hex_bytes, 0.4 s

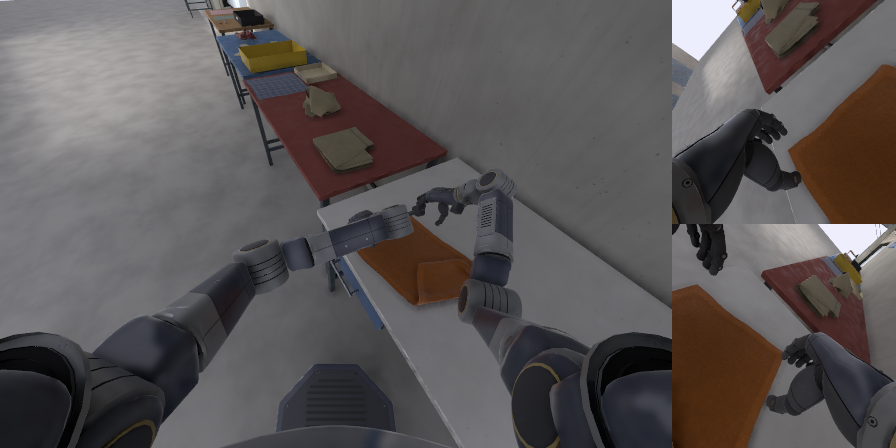R 319 591 503, 0 100 0, -63 0 78, 61, tips 15 9 124, 20 85 126, 4 85 125, -12 86 121, -28 88 109. L 98 600 424, 0 100 0, 42 0 -91, 61, tips 14 -8 125, 21 -85 125, 4 -85 125, -12 -85 122, -28 -87 110. Base. Head 0 52. Camera 1482, 0 79 62, 100 0 0

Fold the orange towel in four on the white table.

7DFA7886980680D7A65D48008008008008008008008008008008008008008008008017FC8028008008005C5800800800800800800800800800800800800800800800800800800800800
